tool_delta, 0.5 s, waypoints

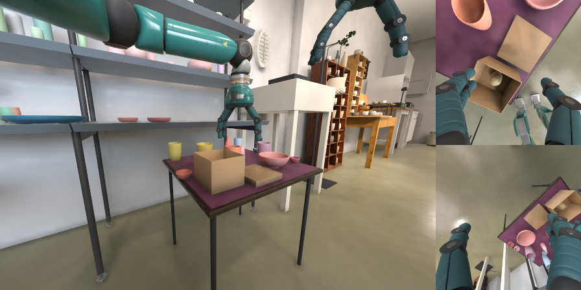R 283 -133 329, 0 100 0, -97 0 23, 126, tips 0 -75 146, 12 74 147, -12 74 147. L 68 53 471, 3 100 6, 84 1 -53, 113, tips 0 66 146, 12 -64 148, -12 -64 147. Camera 208, 0 18 98, 100 0 0

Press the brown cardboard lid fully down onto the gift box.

R500500500 L545540539498495536513t500519494i500480493m500480493
